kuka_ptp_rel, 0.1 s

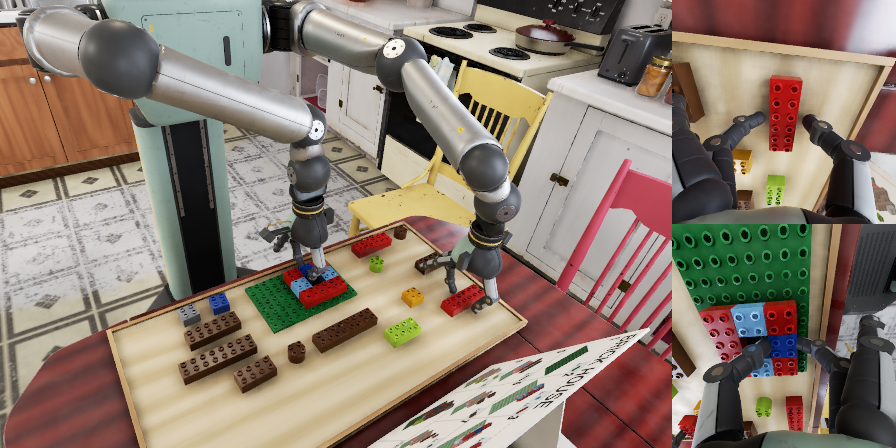R joints 101 -4 -117 88 -62 12 1, 481 68 797, 0 0 -100, -100 -2 0, 25, tips 0 -23 144, 23 88 141, 0 20 146, -23 88 141. L joints 93 15 -132 36 -66 33 -61, 703 310 791, 0 2 -100, 100 3 0, 43, tips 0 31 145, 23 -102 129, 0 -29 147, -23 -103 129. Torso joints 659. Base. Camera 1050 -279 1411, -65 47 -60, 55 83 7

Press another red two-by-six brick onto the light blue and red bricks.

R: PTP_REL {A1 0.12, A2 0.06, A3 0.10, A4 0.11, A5 -0.08, A6 0.06, A7 0.04}
R: GRIP(9.6)
R: SET_thumb({thumb_x 0.0, thumb_y -9.0, thumb_z 3.9})
R: SET_middle({middle_x 0.0, middle_y 13.0, middle_z 7.8})
L: PTP_REL {A1 0.03, A2 0.04, A3 0.05, A4 0.08, A5 -0.01, A6 -0.06, A7 0.02}
L: GRIP(37.6)
L: SET_thumb({thumb_x 0.0, thumb_y -3.0, thumb_z 0.0})
L: SET_middle({middle_x 0.0, middle_y 2.4, middle_z 0.0})
